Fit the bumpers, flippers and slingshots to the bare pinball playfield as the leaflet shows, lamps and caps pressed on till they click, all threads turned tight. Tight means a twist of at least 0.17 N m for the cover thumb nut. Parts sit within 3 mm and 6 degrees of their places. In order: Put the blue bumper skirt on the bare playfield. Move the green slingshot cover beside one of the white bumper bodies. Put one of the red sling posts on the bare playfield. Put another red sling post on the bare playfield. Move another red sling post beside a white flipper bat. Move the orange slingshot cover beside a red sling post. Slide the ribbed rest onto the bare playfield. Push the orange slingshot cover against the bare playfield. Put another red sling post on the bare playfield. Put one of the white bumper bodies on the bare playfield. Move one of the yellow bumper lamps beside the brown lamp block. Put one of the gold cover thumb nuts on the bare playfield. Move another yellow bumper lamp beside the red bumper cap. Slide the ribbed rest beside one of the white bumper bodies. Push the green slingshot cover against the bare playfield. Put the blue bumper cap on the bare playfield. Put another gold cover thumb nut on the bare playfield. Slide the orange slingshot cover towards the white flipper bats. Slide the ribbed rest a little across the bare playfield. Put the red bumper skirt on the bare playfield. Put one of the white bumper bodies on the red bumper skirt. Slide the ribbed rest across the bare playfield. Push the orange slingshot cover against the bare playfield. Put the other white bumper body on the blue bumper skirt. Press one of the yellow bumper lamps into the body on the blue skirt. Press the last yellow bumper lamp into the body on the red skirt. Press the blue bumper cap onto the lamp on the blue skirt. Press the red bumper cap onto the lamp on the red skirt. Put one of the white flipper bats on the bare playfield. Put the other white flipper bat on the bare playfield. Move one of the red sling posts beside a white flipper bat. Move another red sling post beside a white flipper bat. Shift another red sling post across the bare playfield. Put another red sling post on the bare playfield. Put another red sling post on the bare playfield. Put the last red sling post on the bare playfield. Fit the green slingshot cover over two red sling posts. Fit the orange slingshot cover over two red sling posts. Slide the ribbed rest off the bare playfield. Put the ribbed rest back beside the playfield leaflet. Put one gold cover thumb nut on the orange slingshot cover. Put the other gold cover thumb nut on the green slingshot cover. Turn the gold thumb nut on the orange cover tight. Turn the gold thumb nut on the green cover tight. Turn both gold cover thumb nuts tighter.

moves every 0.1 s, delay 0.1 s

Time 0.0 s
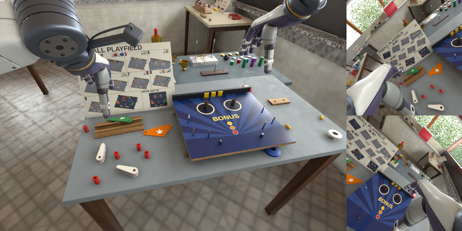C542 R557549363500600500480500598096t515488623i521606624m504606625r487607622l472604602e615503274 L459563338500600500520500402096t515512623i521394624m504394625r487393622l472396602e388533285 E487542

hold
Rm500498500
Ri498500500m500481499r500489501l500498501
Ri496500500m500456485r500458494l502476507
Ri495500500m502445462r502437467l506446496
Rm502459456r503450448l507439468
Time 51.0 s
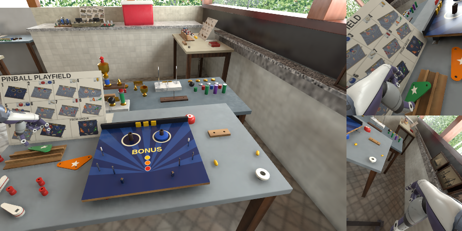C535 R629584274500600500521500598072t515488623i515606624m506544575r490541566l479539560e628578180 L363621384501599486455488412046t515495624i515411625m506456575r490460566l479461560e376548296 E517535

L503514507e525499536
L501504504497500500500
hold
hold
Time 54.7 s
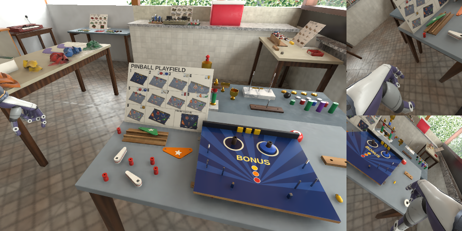C535 R629584274500600499521501598072t515488623i515606624m506544575r490541566l479539560e631578175 L363606382502596471453475415046t515495624i515411625m506456575r490460566l479461560e390543307 E517535

B499557569
B503549560
B504541551
B504531539
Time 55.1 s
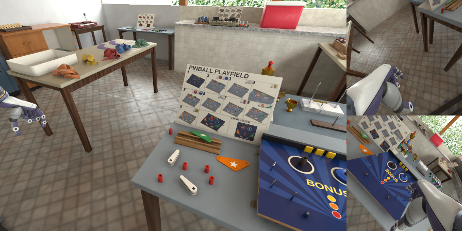C535 R629584273500600499521501598072t515488623i515606624m506544575r490541566l479539560e629578180 L363606382502596471453475415046t515495624i515411625m506456575r490460566l479461560e384543305 E517535

B503520526
B502509512
hold
hold
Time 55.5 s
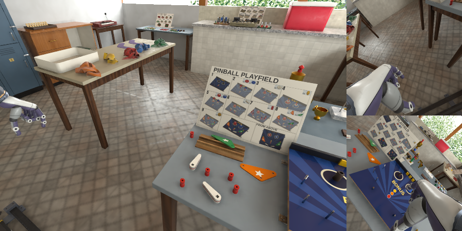C535 R629584274500600499521500598072t515488623i515606624m506544575r490541566l479539560e629578180 L363606382502596471453475415046t515495624i515411625m506456575r490460566l479461560e384543306 E517535

hold
hold
hold
hold
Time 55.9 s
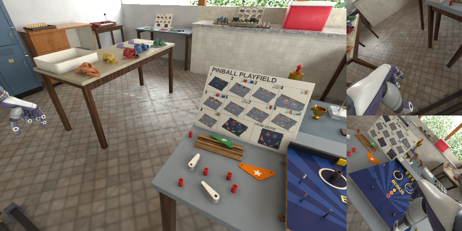C535 R629584274500600500521500598072t515488623i515606624m506544575r490541566l479539560e628578180 L363606382502596471453475415046t515495624i515411625m506456575r490460566l479461560e384543306 E517535

hold
hold
hold
hold
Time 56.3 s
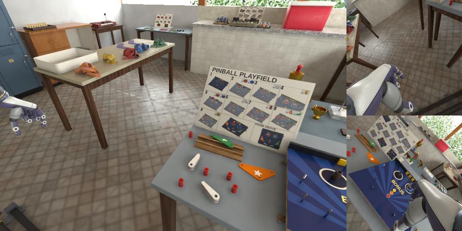C535 R629584274500600500521500598072t515488623i515606624m506544575r490541566l479539560e628578180 L363606382502596471453475415046t515495624i515411625m506456575r490460566l479461560e384543306 E517535

E496501
E476502
E445505
E409508
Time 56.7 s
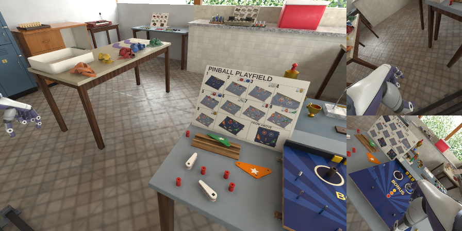C535 R625584284500600500513500599072t515488623i515606624m506544575r490541566l479539560e631578190 L351606371504596471460475412046t515495624i515411625m506456575r490460566l479461560e378543297 E512536

E380511
E362513
E359513
E371512
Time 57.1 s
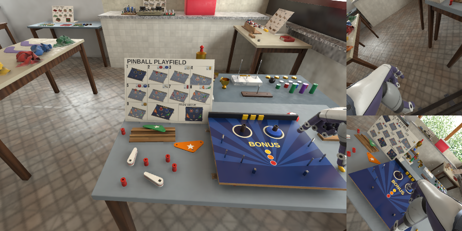C539 R572582346500600500455500589072t515488623i515606624m506544575r490541566l479539560e630577272 L297604263520596478517475405046t515495624i515411625m506456575r490460566l479461560e361542217 E478539

E397509
E433506
hold
hold
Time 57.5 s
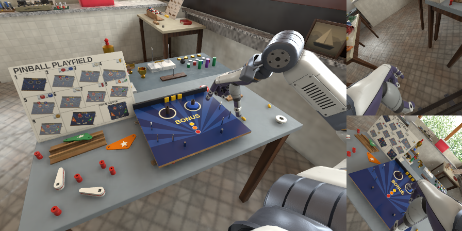C540 R535582362500600500431500572072t515488623i515606624m506544575r490541566l479539560e612576308 L295604204525596485544475414046t515495624i515411625m506456575r490460566l479461560e370541178 E461540

hold
hold
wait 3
L501501500
L504502501500500498500
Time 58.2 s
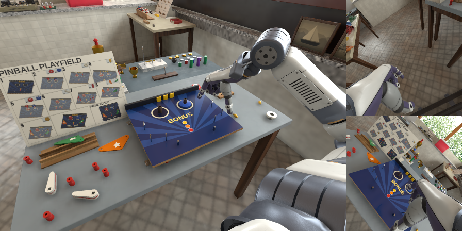C540 R534582363500600500430500572072t515488623i515606624m506544575r490541566l479539560e611576309 L296604202525596485544475414046t515495624i515411625m506456575r490460566l479461560e371541177 E461540

L509505502501500496500
L514508504501500494500
L520511506501500493500e504503485
L525511508501500491500e506505482
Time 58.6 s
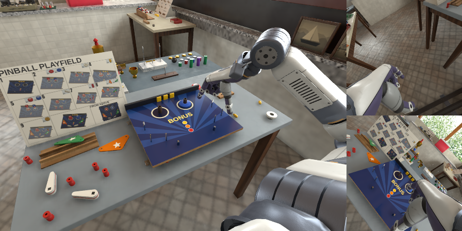C540 R534582363500600500430500572072t515488623i515606624m506544575r490541566l479539560e611576309 L301607203532594486542473414046t515495624i515411625m506456575r490460566l479461560e372541174 E461540

L530511511501500490500e506506480
L534509513501501489500e507506480
L538507516501502490500e508507477
L540504518501503491500e510511475
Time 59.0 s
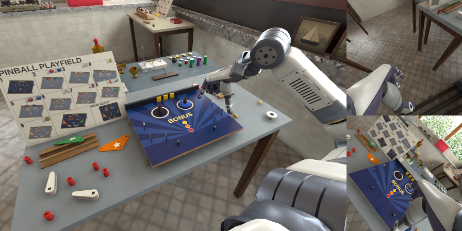C540 R534582363500600500430500572072t515488623i515606624m506544575r490541566l479539560e611576309 L314610208544589486537468413046t515495624i515411625m506456575r490460566l479461560e374544165 E461540

L542500520501504493500e511513474
L542495520500505495500e511516475
L541490520500504498500
L540486519500504501500
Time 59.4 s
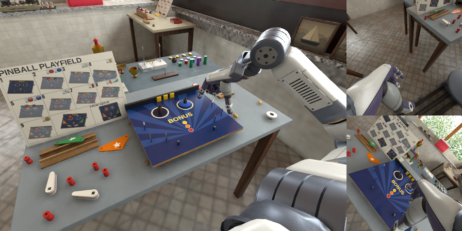C540 R534582363500600500430500572072t515488623i515606624m506544575r490541566l479539560e611576309 L333608216549586483530466411046t515495624i515411625m506456575r490460566l479461560e379550155 E461540

L539482518500503504500
L536480516500502507500
L533478514501500510500
L530476512502499512500
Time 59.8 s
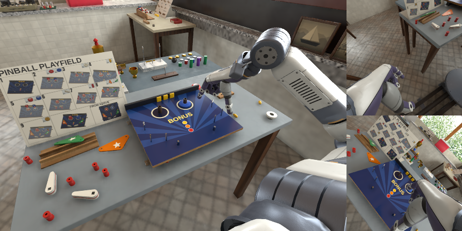C540 R534582363500600500430500572072t515488623i515606624m506544575r490541566l479539560e611576309 L345602222540590483531469410046t515495624i515411625m506456575r490460566l479461560e384558146 E461540

L528475510502497514500e514522486
L525475508503496515500e514520487
L522476505504495515500
L519477504505494514500
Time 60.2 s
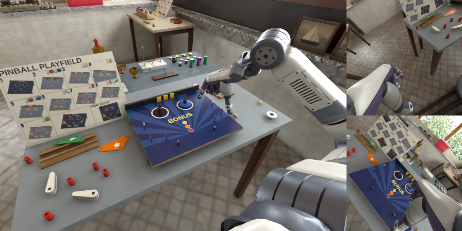C540 R534582363500600500430500572072t515488623i515606624m506544575r490541566l479539560e611576309 L354592225522597488541480411046t515495624i515411625m506456575r490460566l479461560e390567141 E461540

L516479503505493513500
L514482502505493512500
L512485500505494510500
L510487500504495508500
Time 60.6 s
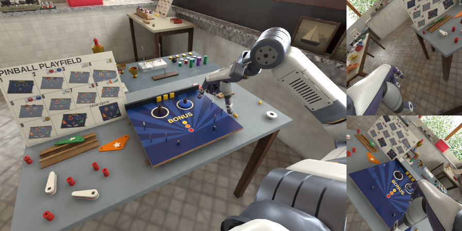C540 R534582363500600500430500572072t515488623i515606624m506544575r490541566l479539560e611576309 L360584226506600497551494414046t515495624i515411625m506456575r490460566l479461560e394573139 E461540

L507491500503497506500
L504494500502498504500
hold
hold
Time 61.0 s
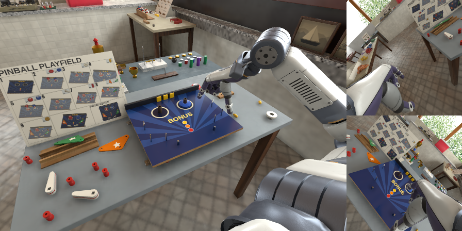C540 R534582363500600500430500572072t515488623i515606624m506544575r490541566l479539560e611576309 L361582226500600500554500416046t515495624i515411625m506456575r490460566l479461560e395576138 E461540

hold
hold
Re495509503
Re492515505
Re489518507
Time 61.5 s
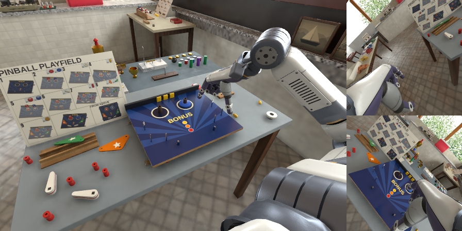C540 R534582363500600500430500572072t515488623i515606624m506544575r490541566l479539560e610579310 L361582226500600500554500416046t515495624i515411625m506456575r490460566l479461560e395576138 E461540

Re489517507
Re487519508
Re485519508
Re483521509
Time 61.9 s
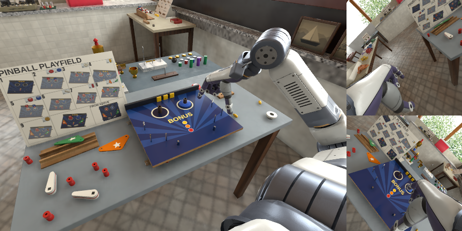C540 R534582363500600500430500572072t515488623i515606624m506544575r490541566l479539560e605587313 L361582226500600500554500416046t515495624i515411625m506456575r490460566l479461560e395576138 E461540

Re482520509
Re480521510
Re478521510
Re475521510
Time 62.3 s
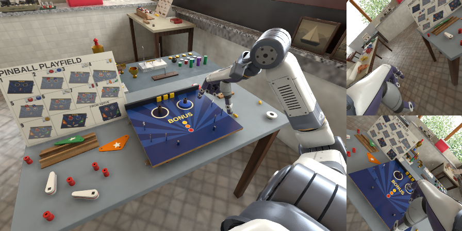C540 R534582363500600500430500572072t515488623i515606624m506544575r490541566l479539560e597595317 L361582226500600500554500416046t515495624i515411625m506456575r490460566l479461560e395576138 E461540

Re474520510
R498500500t500508502i500493502e477515510
R491500501499502500500t500512501i500489501e492501507
R480500501498504500500t500512501i500487501e510482506
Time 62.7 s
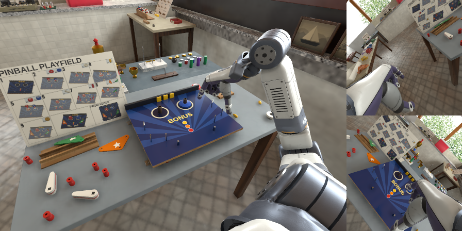C540 R533582363500600500431500572061t515495625i515598626m506544575r490541566l479539560e589600321 L361582226500600500554500416046t515495624i515411625m506456575r490460566l479461560e395576138 E461540

R464499502498507501500t500505500i500495500e520461510
R453500502497508502500t500511501i500489501m500500498r500500498l500500498e515454517
R451500503497508502500t500504500i500496500m500500499r500499500l500500499e506453521
R455500503496508502500t500511500i500488500m500500499r500500499l500500499e496460523
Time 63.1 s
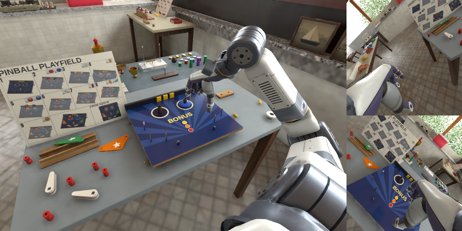C540 R515582364499600495439503579044t515506625i516586626m506544573r490540566l479539559e595584327 L361582226500600500554500416046t515495624i515411625m506456575r490460566l479461560e395576138 E461540

R458500503497508503500t500499499i500502499m500500501r500500501l500500501e486470523
R460500503497508503500e473489525
R459500503497508503500e459506526
R455500503497508502500e448514527
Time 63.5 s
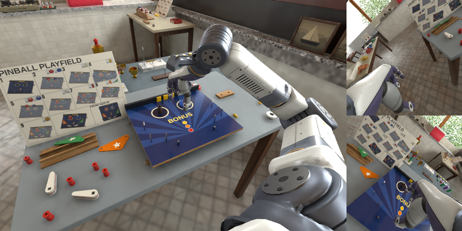C540 R499582365495599491448505585045t515505624i515588625m506544574r490540566l479539560e585578337 L361582226500600500554500416046t515495624i515411625m506456575r490460566l479461560e395576138 E461540

R448500503497509502500e443508526
R443500503496510502500e444499524
R441500503496511502500e445493521
R441500503496511502500e448487518
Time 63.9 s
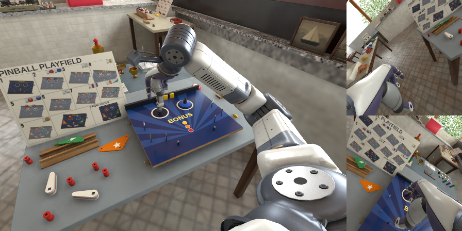C540 R480582366492599487458509591046t515505624i515588625m506544574r490540566l479539560e563579347 L361582226500600500554500416046t515495624i515411625m506456575r490460566l479461560e395576138 E461540

R442500503496511502500e446489514
R442499504496511502500e447488510
R442500503496511503500e447488506
R442500503496511503500e447489502
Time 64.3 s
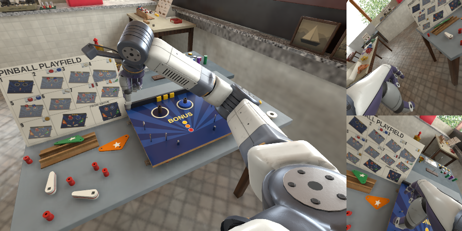C540 R457582368487598483472513595046t515505624i515588625m506544574r490540566l479539560e542573351 L361582226500600500554500416046t515495624i515411625m506456575r490460566l479461560e395576138 E461540

R442501503496510503500
R442500504496510502500
R441500504496511502500
R443503503496513502500
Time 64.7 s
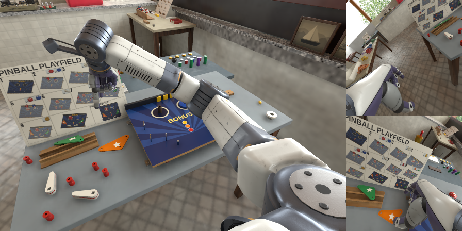C540 R434582370482596479485519597046t515505624i515588625m506544574r490540566l479539560e520570349 L361582226500600500554500416046t515495624i515411625m506456575r490460566l479461560e395576138 E461540

R445506502495514503500
R449514503496513503500
R454524503497510503500
R462537503
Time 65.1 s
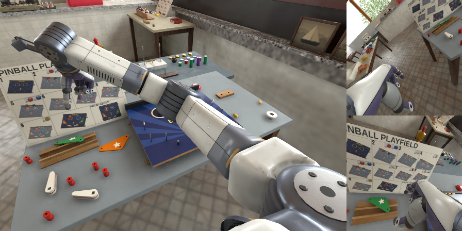C540 R411588371475594477502525597046t515505624i515588625m506544574r490540566l479539560e500567343 L361582226500600500554500416046t515495624i515411625m506456575r490460566l479461560e395576138 E461540

R472548502499502501500
R483555501e493520491
R492557501
R498549501
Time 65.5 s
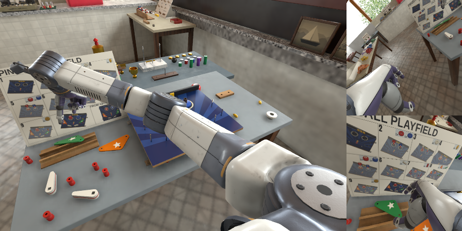C540 R405609371475594477503525597046t515505624i515588625m506544574r490540566l479539560e495574338 L361582226500600500554500416046t515495624i515411625m506456575r490460566l479461560e395576138 E461540

R501537500
R501520500
R501509500
R500502500
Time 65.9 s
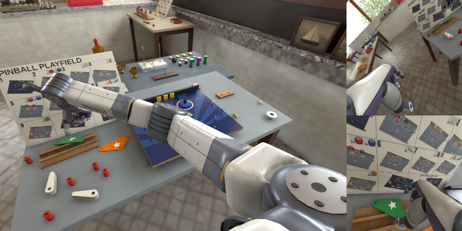C540 R405616371474594477503525597046t515505624i515588625m506544574r490540566l479539560e496580337 L361582226500600500554500416046t515495624i515411625m506456575r490460566l479461560e395576138 E461540

hold
hold
R498506499
R496513497500500501500
R494523495
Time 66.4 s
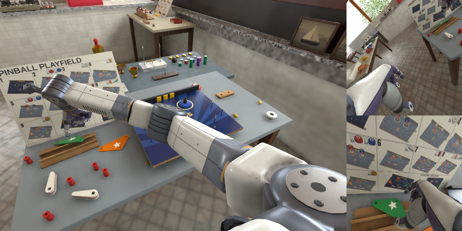C540 R404619371474594477502525597046t515505624i515588625m506544574r490540566l479539560e496581337 L361582226500600500554500416046t515495624i515411625m506456575r490460566l479461560e395576138 E461540

R492528494
R493525495
R495517496501500501500
R498508498
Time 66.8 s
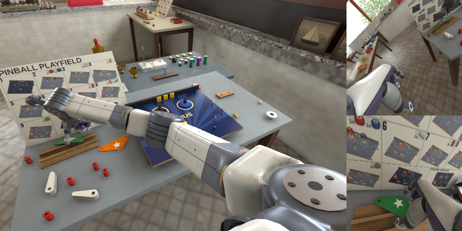C540 R401628369473594478502524597046t515505624i515588625m506544574r490540566l479539560e494584334 L361582226500600500554500416046t515495624i515411625m506456575r490460566l479461560e395576138 E461540

hold
hold
hold
Rt500506500i500493500
hold
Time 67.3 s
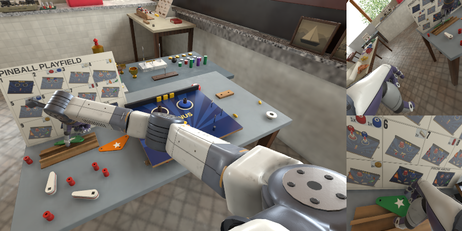C540 R401628369472594478502523597042t515508624i515586625m506544574r490540566l479539560e494585334 L361582226500600500554500416046t515495624i515411625m506456575r490460566l479461560e395576138 E461540

hold
Rt500504500i500494500
R500502499t500504500i500494500
R500502499
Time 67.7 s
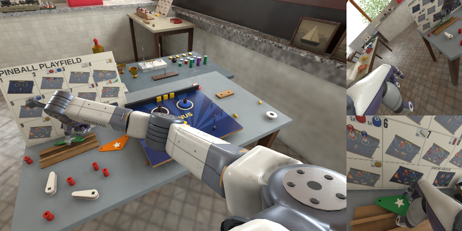C540 R401628369472594478502524597035t515512624i515581625m506544574r490540566l479539560e494585334 L361582226500600500554500416046t515495624i515411625m506456575r490460566l479461560e395576138 E461540

Rt500503500i500496500
Rt500506500i500493500m500500498r500500498l500500498
Rt500507500i500492500m500500497r500500497
Rm500500497l500500497
Rt501508499i501491499m500500497r500500497
Rt501510499i501490499m500500497l501501498
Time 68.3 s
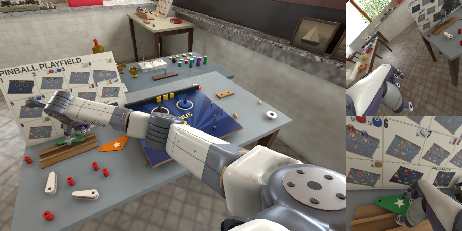C540 R401628369472594478502524597033t515513624i515578625m506544570r490540562l478539556e494585334 L361582226500600500554500416046t515495624i515411625m506456575r490460566l479461560e395576138 E461540

Rt501511499i501488499r500501498
Rt500512499i500489499m500500498r500501498l500501498
Rt501513498i501487498m500500498
Rt501515498i501486498r499501498l500500498
R501500500t501516498i501484498m500500498r499501498
R501497500t501517498i501483497l500501499
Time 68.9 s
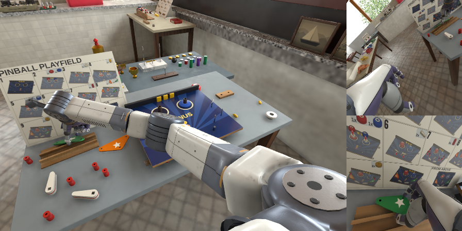C540 R401628369472594478502524597031t515514624i516577625m506544567r490542559l479540554e494585334 L361582226500600500554500416046t515495624i515411625m506456575r490460566l479461560e395576138 E461540

R500490500t501518497i501482496m500501498r500501498l500501499
R501480500t501519497i502480496l500501499
R504464501e502483509
R511454502t501520496i503479495m500500498r500500498l500500499
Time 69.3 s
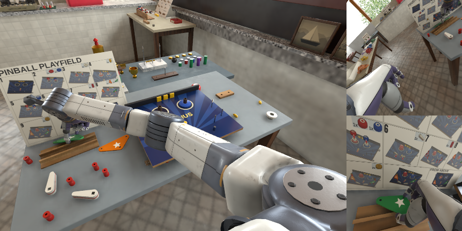C540 R401623369473594477502524597031t515515624i515577626m506545565r490543558l478541552e495582335 L361582226500600500554500416046t515495624i515411625m506456575r490460566l479461560e395576138 E461540

R523451503 L500500500
R536459504
R548472507501496501500
R555484508502493503500
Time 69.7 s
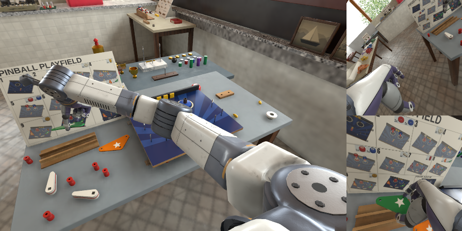C540 R411605370472594478502523597030t515515624i516577626m506545563r490542556l478541551e506579343 L361582226500600500554500416046t515495624i515411625m506456575r490460566l479461560e396576138 E461540

R560495508502492503500e565512519
R561498508502493503500e567509515
R560500508502493502500
R560501507502494502500
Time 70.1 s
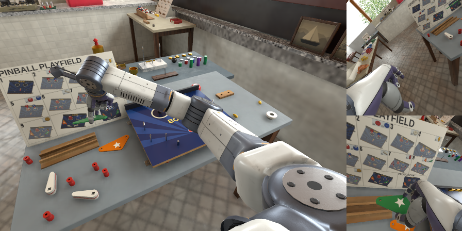C540 R434602373470593479492520598030t515515624i516577626m506545563r490542556l478541551e531583348 L361582226500600500554500416046t515495624i515411625m506456575r490460566l479461560e395576138 E461540

R560501507501494502500
R560501508501494503500
R560500509502494503500
R560500508502494502500
